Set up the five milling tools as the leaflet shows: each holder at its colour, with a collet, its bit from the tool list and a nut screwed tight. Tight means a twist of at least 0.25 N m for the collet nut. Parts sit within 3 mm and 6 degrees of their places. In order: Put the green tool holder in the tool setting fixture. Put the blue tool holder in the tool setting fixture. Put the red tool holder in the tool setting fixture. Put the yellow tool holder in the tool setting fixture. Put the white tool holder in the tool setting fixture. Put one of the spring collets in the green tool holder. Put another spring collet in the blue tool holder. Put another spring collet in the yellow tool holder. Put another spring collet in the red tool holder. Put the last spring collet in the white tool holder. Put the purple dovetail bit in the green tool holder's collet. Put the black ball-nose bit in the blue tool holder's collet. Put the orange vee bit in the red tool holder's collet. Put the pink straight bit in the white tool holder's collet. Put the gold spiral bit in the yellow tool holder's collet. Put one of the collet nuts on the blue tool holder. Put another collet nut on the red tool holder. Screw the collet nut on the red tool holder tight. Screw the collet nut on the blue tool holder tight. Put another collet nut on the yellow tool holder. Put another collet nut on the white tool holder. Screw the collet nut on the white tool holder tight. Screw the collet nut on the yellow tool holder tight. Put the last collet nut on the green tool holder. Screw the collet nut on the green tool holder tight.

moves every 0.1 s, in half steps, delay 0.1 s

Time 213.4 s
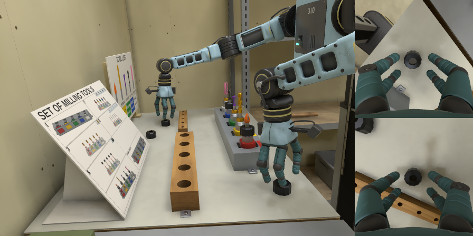C518 R478583532491599495454500589051t518467631i519533631m481534631r481466631e559515545 L554583384507599492426500432051t519534631i519466631m481466631r481534631e584500326

R502500500
L500498502
R502504500t500505500i500495500m500495500r500505500 L500502502t500495500i500505500m500505500r500495500
R501512498 L503510503e485496506
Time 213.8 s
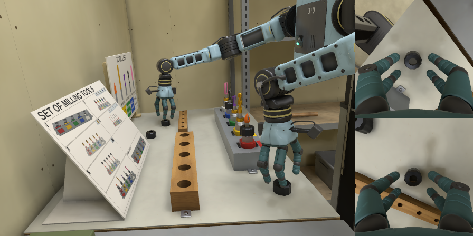C518 R478583532491599495454500589049t518468631i519533631m481533631r481466631e559515545 L554583384507599492426500432050t519533631i519467631m481467631r481533631e584500327

R501524498t500505500i500495500m500495499 L505522503t500495500i500505500m500505500r500495500
R501532498t500505500i500495500m500495499r500504500 L503530503t500495500i500505500m500505500r500495500
R502534500t500505500i500495500m500495500r500504500 L502532501t500495500i500505500m500505500r500495500
R502528500t500504500i500495500r500504500 L502526501t500495500i500505500m500505500r500495500
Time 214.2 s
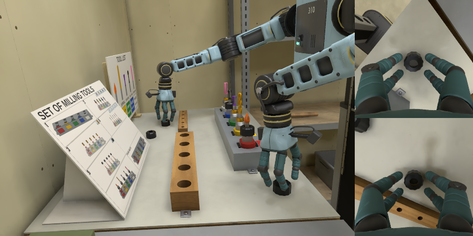C518 R478588532491599495454500589036t518474631i519527631m481527631r481472631e558517543 L554588385508599492426500432037t519526631i519473631m481473631r481527631e581500328

R504520499t500504500i500495500m500496500r500504500 L502518500t500495500i500505500m500505500r500495500
Rt500504500i500495500m500495500r500504500 Lt500495500i500505500m500505500r500495500
Rt500504500i500495500r500504500 L504504499t500495500i500505500m500505500r500496500
Rt500504500i500495500m500495500r500504500 Lt500495500i500505500m500505500r500496500
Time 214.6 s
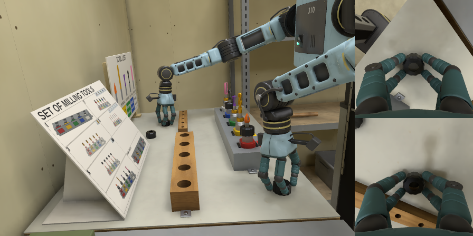C518 R478591532491599495454500589025t519479631i519521631m481522631r481477631e558518542 L555591385507599492426500432025t519520631i519479631m481479631r481522631e580500328

Rt500499500i500495500m500496500r500504500 Lt500501500i500499500m500505500r500496500
Rt500499500i500501500m500501500r500504500 Lm500499500r500496500
Rm500501500r500501500 Lt500494498i500509497m500508497r500493498
Rt500513496i500483494m500483494r500516495 Lt500483494i500524491m500523491r500479491
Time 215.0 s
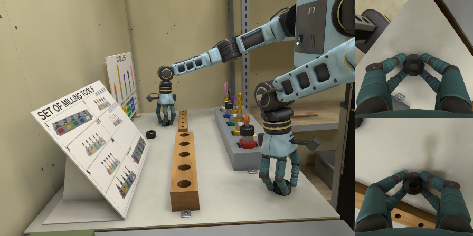C518 R478591532491599495454500589026t519479631i519520631m481522631r481479631e558518542 L555591385507599492426500432025t519520631i519479631m481480631r481519631e580500328

R502490501t500521491i500469484m500469485r500529486 L500490502t500479491i500530486m500529486r500472486
R502476501t500518492i500471486m500472487r500527487 L500470502t500479491i500532484m500531484r500469484
R516454500500498500500t500519491i500469483m500470484r500530484 L487444514t499479491r500470484
R543432497500492500500r500530484 L464420530500496502500t499480491i500532483m500531483
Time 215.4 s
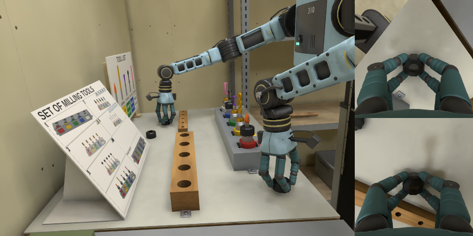C518 R479588532491599495453500588016t519484629i519516630m481517630r481482630e559517544 L554587385507599492426500432018t520516630i519482630m481483630r481516630e581500328

R573418494500484500500t499520491i500467481m500468482r500533482e553468586 L435408552500494500500t499477489i500536479m500535479r500466480
R603412492500474498500t499522489i500464477m500465478r500536478 L409404573500490500500t499475487i500539475m500538475r500463476e403468549
R622414492500466498500t499525487i500461473m500462475r500540474 L393406591500488500500t499473485i500541472m500540472r500461473
R632416491497460497500i500460473m500461474r500540473 L390410602500486500500
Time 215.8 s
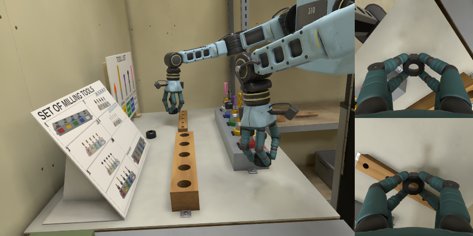C518 R493573530490599495442499582015t520484629i519516630m481516630r481482630e571511560 L540571396508599492430500429017t520515629i519483630m481484630r481516630e568495334

R634418491497456497500 L407410614500486500500m500539473
R636418490499454496500 L437408625500484502500e406460602
R633418489499452496500 L476406634500484502500e424456598
R633418489499452496500 L518408638502484501500e438456598
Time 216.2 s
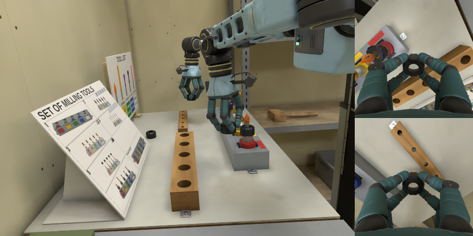C518 R519557528492599492421498561014t520485629i519515630m481516630r481482630e587505572 L527553420509599493438500422016t520515629i519483630m481484630r481516630e551488351

R633420489499456496500 L553414635502484501500e450458597
R631422488499460496500 L576420629502486501500e460458597
R621434488499468496500 L583434615502488501500
R603450491499474496500 L576452598502492500500
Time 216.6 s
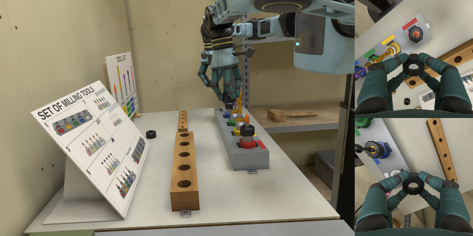C518 R538546527494599491410498544014t520485629i519515630m481516630r481482630e603497577 L538541440508599493444499417016t520515629i519483630m481484630r481516630e544480368

R578476491499482496500 L558478574502494500500
R550500494 L538502546
R528512495499494496500 L520514522
L510512506
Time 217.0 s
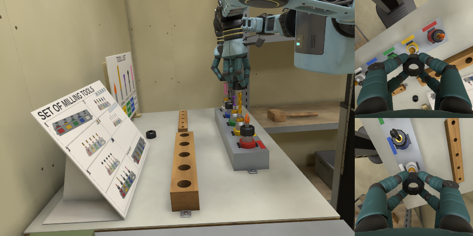C518 R548545526496599490407500536014t520485629i519515630m481516630r481482630e611494578 L546540451509599494446500416016t520515629i519483630m481484630r481516630e541479377

L504506499
R503498497
hold
Rt497524487i501461472m501462474r501540473
Ri501461472m501462474r501540473 Li501541472m501540473r501461474
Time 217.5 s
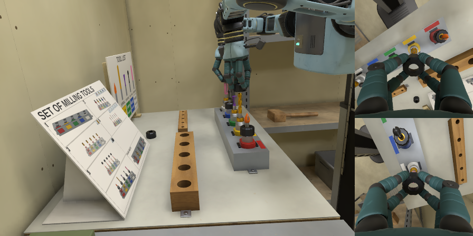C518 R549545526497599490407500536014t520485629i519515630m481516630r481482630e611494578 L546540451509599494446500416016t520515629i519483630m481484630r481516630e541480378

Ri501461472m501462474r501540473 Lt497475487i501541472m501540473r501461474
Rt498524488i501461473m501462474r501540473 Li501541472m501539473r501461474
Ri501461473m501462474r501540473 L501498496t498474486i501541471m501539473r501462474
Ri501461473m501462474r501540473 Lt498474486i501541471m501539473r501462474
